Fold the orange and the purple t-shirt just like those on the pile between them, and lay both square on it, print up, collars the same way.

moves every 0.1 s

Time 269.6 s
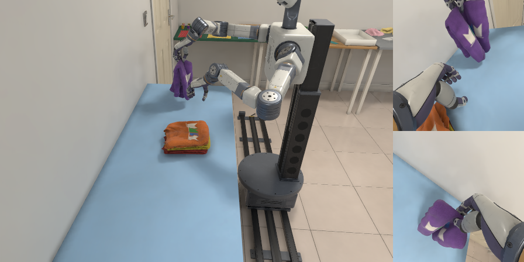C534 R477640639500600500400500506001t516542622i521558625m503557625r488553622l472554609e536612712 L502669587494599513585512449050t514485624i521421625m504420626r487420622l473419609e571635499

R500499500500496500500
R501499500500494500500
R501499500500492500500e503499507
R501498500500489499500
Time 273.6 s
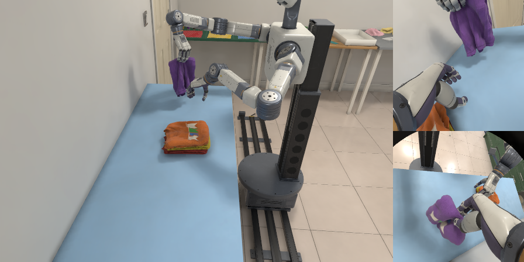C534 R479636641477595521569531434001t517542622i521558625m503557625r488553622l472554609e533603690 L502669587494599513585512449050t514485624i521421625m504420626r487420622l473419609e571635499

R497502501503481503500e500495490
R497502502503482503500e501491494
R496501502502482503500
R495501502502482504500
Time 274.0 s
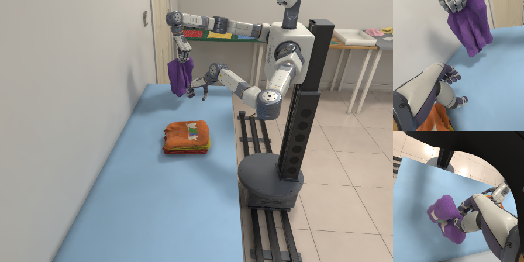C534 R477637642469594518581535453001t517542622i521558625m503557625r488553622l472554609e533600687 L502669587494599513585512449050t514485624i521421625m504420626r487420622l473419609e571635499

R495502502502481504500
R495502502502482504500
R496502502501484503500
R496502502501485503500
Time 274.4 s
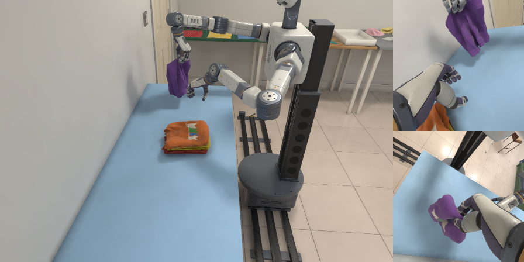C534 R474638642460591510588541478001t517542622i521558625m503557625r488553622l472554609e533600686 L502669587494599513585512449050t514485624i521421625m504420626r487420622l473419609e571635499

R496502502501487503500
R496502501501490503500
R497501501500492502500
R498501501500493502500
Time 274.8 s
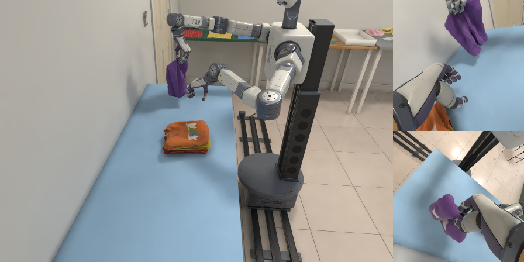C534 R473639643456590504589544491001t517542622i521558625m503557625r488553622l472554609e533600687 L502669587494599513585512449050t514485624i521421625m504420626r487420622l473419609e571635499

R499501501500495501500
hold
R500500500500499500500
hold
